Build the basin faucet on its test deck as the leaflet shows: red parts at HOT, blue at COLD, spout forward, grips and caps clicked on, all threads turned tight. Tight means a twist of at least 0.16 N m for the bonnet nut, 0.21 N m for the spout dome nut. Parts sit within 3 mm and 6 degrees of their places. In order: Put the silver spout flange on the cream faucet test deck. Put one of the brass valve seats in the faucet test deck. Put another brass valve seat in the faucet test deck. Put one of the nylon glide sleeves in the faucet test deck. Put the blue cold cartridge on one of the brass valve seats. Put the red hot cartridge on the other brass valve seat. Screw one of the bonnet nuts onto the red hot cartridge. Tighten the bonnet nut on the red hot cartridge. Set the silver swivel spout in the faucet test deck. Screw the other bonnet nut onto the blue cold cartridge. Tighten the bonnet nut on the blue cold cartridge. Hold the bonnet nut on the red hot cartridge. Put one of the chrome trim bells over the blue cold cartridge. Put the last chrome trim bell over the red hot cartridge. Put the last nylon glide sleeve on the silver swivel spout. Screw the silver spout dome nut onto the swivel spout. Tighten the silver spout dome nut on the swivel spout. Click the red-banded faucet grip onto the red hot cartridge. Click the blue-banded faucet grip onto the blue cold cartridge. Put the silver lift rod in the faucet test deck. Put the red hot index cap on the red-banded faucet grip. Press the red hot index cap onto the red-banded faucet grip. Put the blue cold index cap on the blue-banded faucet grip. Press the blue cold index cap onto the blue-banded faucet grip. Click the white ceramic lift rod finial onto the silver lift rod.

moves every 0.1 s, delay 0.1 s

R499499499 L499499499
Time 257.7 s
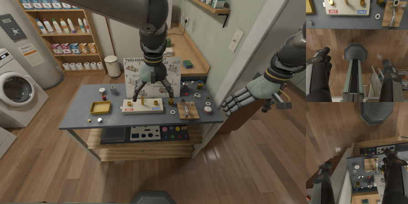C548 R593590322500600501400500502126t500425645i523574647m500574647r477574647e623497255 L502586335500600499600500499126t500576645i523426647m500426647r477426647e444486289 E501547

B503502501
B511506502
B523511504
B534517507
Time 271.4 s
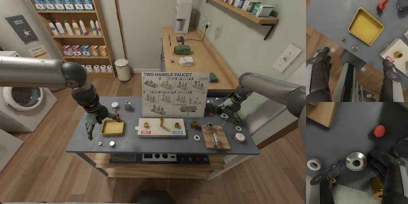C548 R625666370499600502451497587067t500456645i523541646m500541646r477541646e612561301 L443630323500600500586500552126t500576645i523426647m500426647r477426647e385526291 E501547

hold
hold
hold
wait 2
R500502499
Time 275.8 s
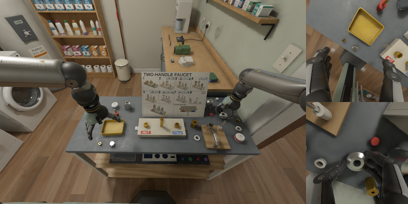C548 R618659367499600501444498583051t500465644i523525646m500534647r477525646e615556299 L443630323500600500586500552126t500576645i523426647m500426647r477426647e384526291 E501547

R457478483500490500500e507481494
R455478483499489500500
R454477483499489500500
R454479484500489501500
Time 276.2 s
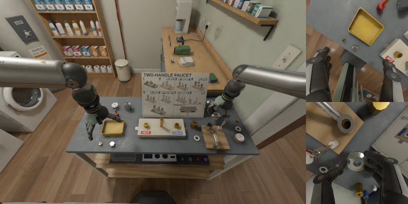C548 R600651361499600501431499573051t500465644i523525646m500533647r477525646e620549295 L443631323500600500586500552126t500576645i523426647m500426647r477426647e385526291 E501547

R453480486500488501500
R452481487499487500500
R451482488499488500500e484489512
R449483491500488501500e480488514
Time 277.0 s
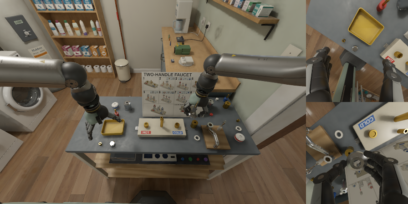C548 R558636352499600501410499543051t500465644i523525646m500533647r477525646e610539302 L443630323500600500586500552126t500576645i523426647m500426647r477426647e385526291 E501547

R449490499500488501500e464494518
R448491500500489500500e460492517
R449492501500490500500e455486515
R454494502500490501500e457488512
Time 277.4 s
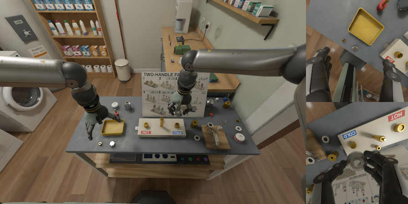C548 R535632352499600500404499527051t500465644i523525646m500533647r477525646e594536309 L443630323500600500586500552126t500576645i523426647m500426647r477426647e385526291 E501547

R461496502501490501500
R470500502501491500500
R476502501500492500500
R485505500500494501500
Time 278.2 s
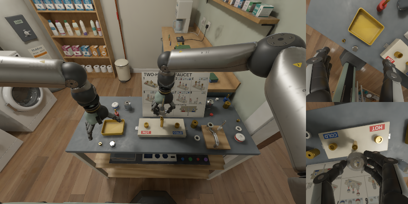C548 R516633353498600500400498509051t500465644i523525646m500533647r477525646e575535315 L443630323500600500586500552126t500576645i523426647m500426647r477426647e385526291 E501547

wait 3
R502499499
R503499499
hold
hold
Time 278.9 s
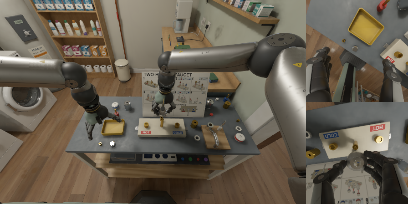C548 R516633354498600500400498509051t500465644i523525646m500533647r477525646e575535315 L443630323500600500586500552126t500576645i523426647m500426647r477426647e385526291 E501547

hold
Li500499500r500499500
Li500492496r500492496
Li500483492r500483492
Li500481489r500481489
hold
Li500492494r500492494
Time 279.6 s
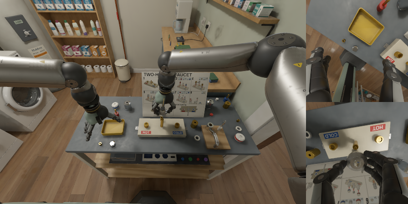C548 R516633354498600500400498509051t500465644i523525646m500533647r477525646e575535315 L443630323500600500586500552126t500576645i523410639m500426647r477410639e385526291 E501547

Li500493494r500493494
hold
hold
R501500493500500501500 Lt500497500i500492493m500503500r500492493
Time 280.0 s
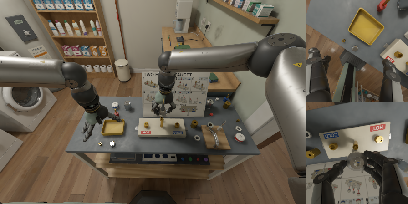C548 R516633354498600500400498509051t500465644i523525646m500533647r477525646e575535315 L443631323500600500586500552126t500576645i523405636m500426647r477405636e385526291 E501547

R501500487 Lt500493500m500507500
R501500484499500502500 Lt500490500m500510500
R501501484 Lt500489500m500510500
R501506487498500502500 Lt500490500m500510500
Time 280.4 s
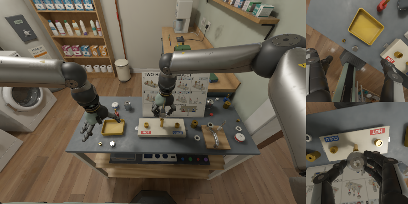C548 R516634349497600499400497509051t500465644i523525646m500533647r477525646e578535314 L443631323500600500586500552119t500569645i523401633m500433647r477401633e385526291 E501547

R501510492 Lt500492500m500511500
R501510497 Lt500494500m500511500
R500507498 Lt500494500m500511500
Lt500494499m500511500
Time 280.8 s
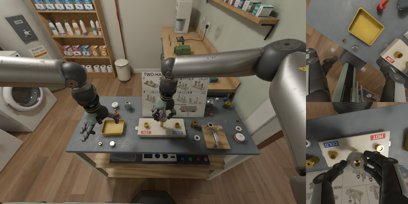C548 R516637346495600497400495509051t500465644i523525646m500533647r477525646e580538314 L443630323500600500586500552096t500559646i523401632m500446647r477401632e385526291 E501547

R501500499 Lt500493499m500511500
Lt500492499m500511500
Lt500492500m500512500
Lt500491500m500512500
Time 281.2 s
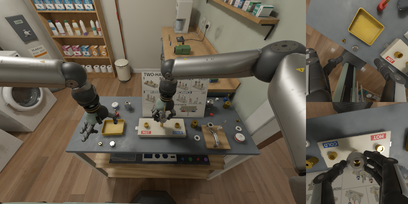C548 R516638346495600497400495509051t500465644i523525646m500533647r477525646e580538315 L443631323500600500586500552076t500552645i523401632m500458647r477401632e385526291 E501547

Lt500491500m500512500
Lt500491500m500512500
L502499498t500491500m500506500
Lt500490500m500506500
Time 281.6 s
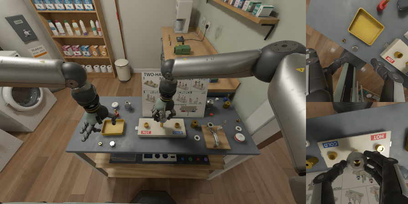C548 R516638346495600497400495509051t500465644i523525646m500533647r477525646e580538314 L443631323500600500586500552053t500543645i523401632m500472647r477401632e385526291 E501547

Lt500489500m500504500
Lt500488500
Lt500488500
R501500499 Lt500496499m500507498
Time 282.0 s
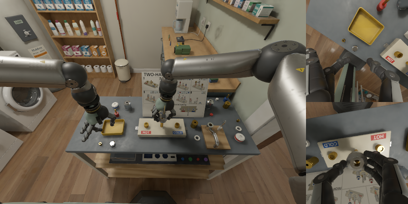C548 R516638346495600497400495509051t500465644i523525646m500533647r477525646e580538315 L443630323500600500586500552036t500532645i523401632m500478647r477401632e385526291 E501547

R501502499 Lt500489497i500500499m500519493r500500499
R501504499e496501501 Lt500498500i500497497m500499500r500497497
R501504499e496501501 Lt500497499m500499500
R501503499e497503501 Lt500500501i500493494m500489503r500493494
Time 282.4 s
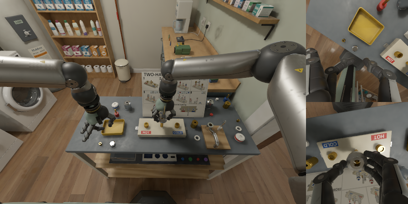C548 R516640346495600497400495509051t500465644i523525646m500533647r477525646e579539315 L443631323500600500586500552016t500523644i523403634m500489643r477403634e385526291 E501547

Re500501500
Li500496496r500496496
Li500499499r500499499
hold
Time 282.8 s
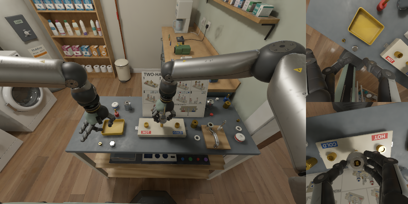C548 R516640346495600497400495509051t500465644i523525646m500533647r477525646e579538315 L443630323500600500586500552026t500523645i523397629m500479646r477397629e385526291 E501547

R500502499
R500507499
R501514498
R501519498
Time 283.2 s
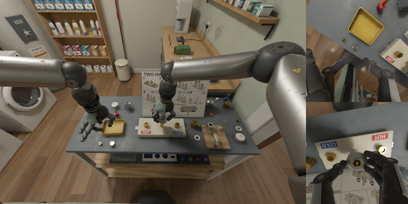C548 R516642346495600497400495509051t500465644i523525646m500533647r477525646e579539315 L443630323500600500586500552026t500523645i523397629m500479646r477397629e385526291 E501547

R501522499
R501522499
R501521498
R501519499
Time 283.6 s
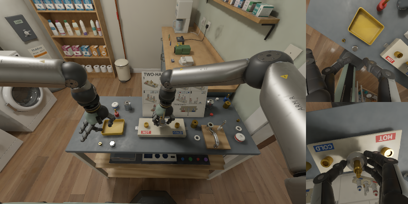C548 R516651346495600497400495509051t500465644i523525646m500533647r477525646e578545316 L443630323500600500586500552026t500523645i523397629m500479646r477397629e385526291 E501547

R501514499
R501509498m500489497r500500501
R501504499
hold
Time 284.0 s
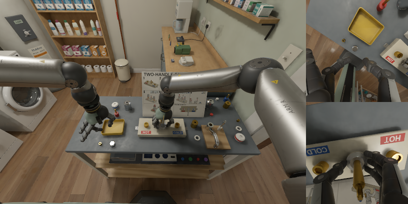C548 R516658346495600497400495509051t500465644i523525646m500534647r477526646e577550316 L443630323500600500586500552026t500523645i523397629m500479646r477397629e385526291 E501547

hold
Rm500489498r500498499
hold
R501499499
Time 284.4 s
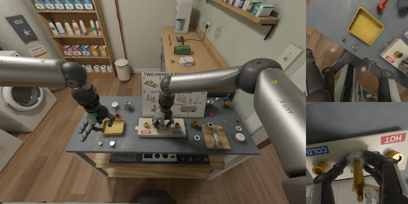C548 R516658346495600497400496509050t500465644i523525646m500533646r477526647e576550317 L443630323500600500586500552026t500523645i523397629m500479646r477397629e385526291 E501547

hold
hold
hold
hold
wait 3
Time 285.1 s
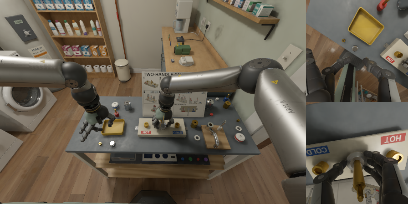C548 R516658346495600497400495509050t500465644i523525646m500533646r477526646e577550316 L443630323500600500586500552026t500523645i523397629m500479646r477397629e385526291 E501547

Rt500505500m500493499r500499500
Rt500501500m500498500r500499500
Rt500499500i500501500m500501500r500501500
hold
Rt500499500i500502500m500501500r500502500
Rt500499500i500502500m500501500
Rt500496500i500504500m500503500r500504500
Rt500491500i500510500m500507500r500509500
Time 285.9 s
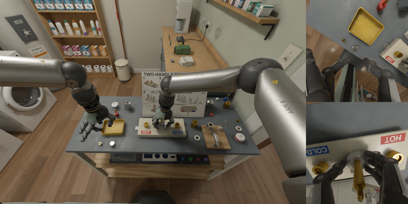C548 R516658346495600497400495509053t500464645i523526646m500535647r477527646e577550316 L443630323500600500586500552026t500523645i523397629m500479646r477397629e385526291 E501547

Rt500489500i500513501m500507500r500512500
Rt500490500m500504500r500510500
Rt500492500m500501500
Ri500503500r500503500
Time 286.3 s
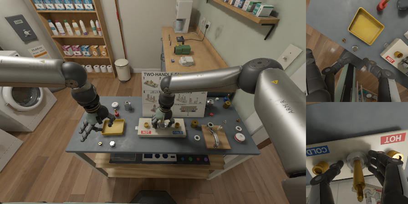C548 R516658346495600497400495509068t500455645i523538647m500541647r477537646e577550316 L443630323500600500586500552026t500523645i523397629m500479646r477397629e385526291 E501547

hold
Rt500499500
hold
Rt500501500
Rt500502500
R501498499t500503500 L500500499
R501492499t500504501 L496506498
R501483499 L491513497500500501500
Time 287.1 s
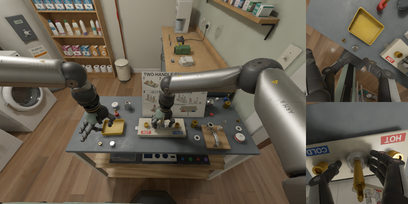C548 R516658346495600497400495509071t500452645i523540647m500541647r477540646e577550316 L443630323500600500586500552026t500523645i523397629m500479646r477397629e385526291 E501547

R502472499t500504500 L486520496
R504463499 L483525496499500501500e490524499
R509457500500505500500t500503500 L481528496499500502500e490527499
R517457500499511500500t500502500 L481528496e490526497
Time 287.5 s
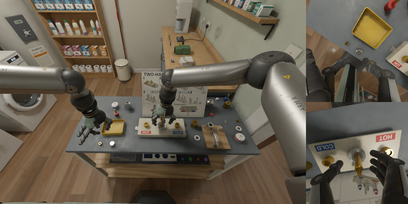C548 R517647346495600497401495509067t500456645i523540647m500541647r477540646e579543315 L437639322499600499586501552026t500523645i523397629m500479646r477397629e382532290 E501547

R528463500499515499500 L482528495e491525495
R538472500500518499500 L484528495500500501500e494522497
R545485500500521499500 L487525496500500502500e495521498
R549494502500522499500 L490521498e496521498
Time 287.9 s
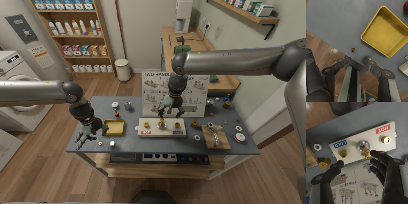C548 R528631347495600498404496529066t500457645i523540647m500541647r477540646e591535311 L429651320498600498586503552026t500523645i523397629m500479646r477397629e378542288 E501547

R550500501500523499500 L494516498
R549500501500524499500e529499484 L497510499
R549500501500524498500e525492483 L500504498
R549499501500524498500e523494483
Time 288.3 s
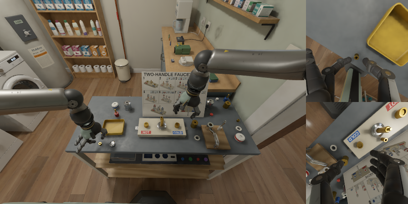C548 R549630347496600500420497560066t500457645i523540647m500541647r477540646e606535303 L426659320496600498586504552026t500523645i523397629m500479646r477397629e376548287 E501547

R546500500500523499500e522501484
R543500501500523499500
R537500501499522499500
R529500501499521499500
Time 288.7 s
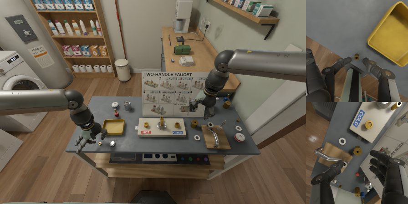C548 R569630349498600501446498584066t500457645i523540647m500541647r477540646e617534296 L426659320496600498586504552026t500523645i523397629m500479646r477397629e376549287 E501547

R521500500500520499500
R515500499500518498500
R507499499500511499500
hold
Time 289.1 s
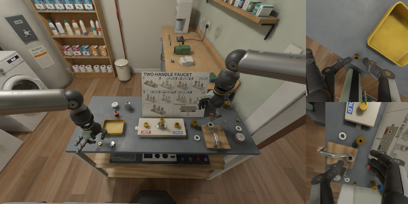C548 R579631349499600500474499597066t500457645i523540647m500541647r477540646e621536292 L426659320496600498586504552026t500523645i523397629m500479646r477397629e376549287 E501547

R500499499
hold
L500501499
L500506496
L501511493499500500500
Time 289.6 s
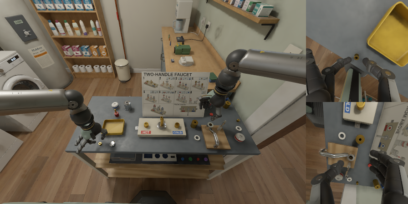C548 R579631349499600501477499597066t500457645i523540647m500541647r477540646e621536292 L426659320496600498586504552026t500523645i523397629m500479646r477397629e376549287 E501547

L501513493e502511503
Re498500502 L501513496e500515501
L500510498e500512500
L500506498
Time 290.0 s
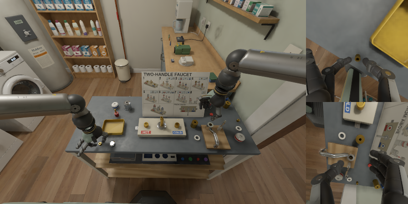C548 R579631349499600501477499597066t500457645i523540647m500541647r477540646e621536292 L426665318496600497586505552026t500523645i523397629m500479646r477397629e376553287 E501547

L500503499
hold
hold
Lt500499500m500501500
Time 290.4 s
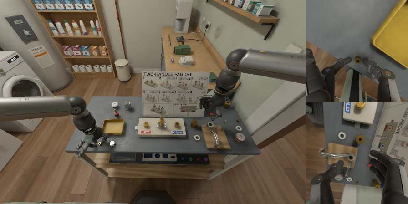C548 R579630349499600501477499597066t500457645i523540647m500541647r477540646e621536292 L426666318496600497586505552026t500523645i523397629m500479646r477397629e376554288 E501547

Lt500496500m500504500
hold
Lt500496500m500504500
Lt500496500m500504500
Lt500496500m500504500
Lt500496500m500504500
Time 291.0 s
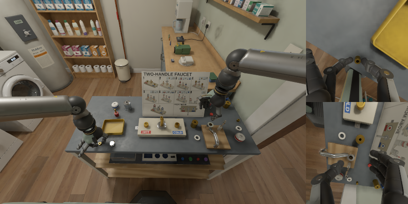C548 R579630349499600501477499597066t500457645i523540647m500541647r477540646e621536292 L426666318496600497586504552018t500519645i523397629m500483646r477397629e376554287 E501547

Lt500496500m500504500
Lt500496500m500504500
Lt500499499m500503499
Lt500496498i500503503m500507497r500503503
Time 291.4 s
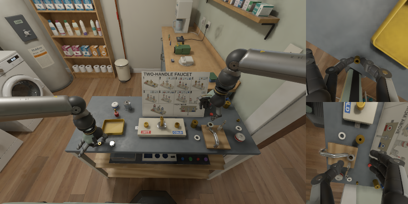C548 R579630349499600501477499597066t500457645i523540647m500541647r477540646e621536292 L426666318496600497586504552012t500516645i523397629m500486647r477397629e376554287 E501547

Lt500494497i500506505m500511495r500506505
Li500506505m500510496r500506505
Lt500493498i500506505m500510496r500506505
Li500506505r500506505
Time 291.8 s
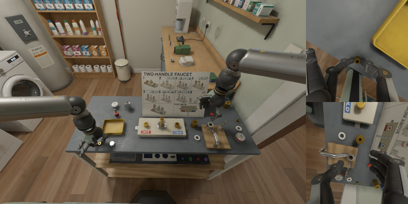C548 R579630349499600501477499597066t500457645i523540647m500541647r477540646e621536292 L426667318496600497586505552010t500515644i523402633m500487646r477402633e376554287 E501547

Li500506505r500506505
Li500506504r500506504
L500497499
L502491499i500503502r500503502
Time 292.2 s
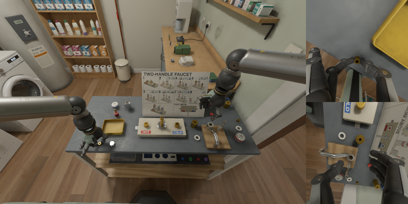C548 R579630349499600501477499597066t500457645i523540647m500541647r477540646e621536292 L426667318496600497586505552010t500515644i523409638m500487646r477409638e376554287 E501547

L506484501i500505503r500505503
L516480504
L528480508
L537483512
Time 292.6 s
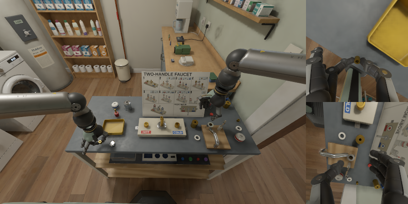C548 R579630349499600501477499597066t500457645i523540647m500541647r477540646e621536292 L429661319497600497586504552010t500515645i523414641m500487646r477414641e377552289 E501547

L542487513i500502501r500502501
L544490513
L544491513e537495529
L544491514i500502501r500502501
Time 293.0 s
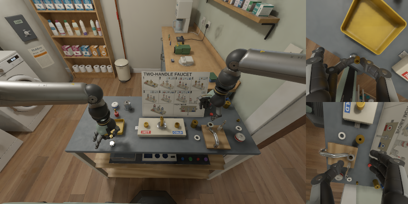C548 R579630349499600501477499597066t500457645i523540647m500541647r477540646e621536292 L446655324496600497586505552010t500515645i523416643m500487646r477416643e389550300 E501547

L544491514
L543492513
L544492513i500502501r500502501e544489520
L543491513e545486517
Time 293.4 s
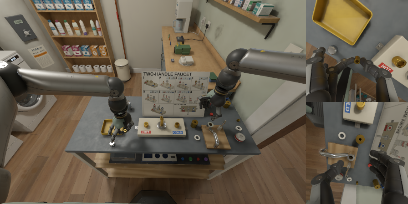C548 R579630349499600501477499597066t500457645i523540647m500541647r477540646e621536292 L465652331496600497586505552010t500515645i523417643m500487646r477417643e406548311 E501547

L542491514e543491514
L540494512
L536495511
L528499508
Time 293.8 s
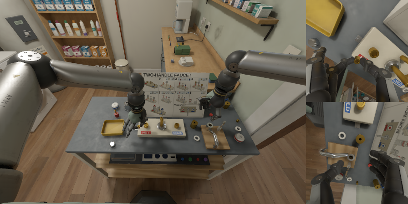C548 R579632349499600501477499597066t500457645i523540647m500541647r477540646e621537292 L483650337496600497586505552010t500515645i523419644m500487646r477419644e424546317 E501547

L522501507
L513504503
L506505501
hold
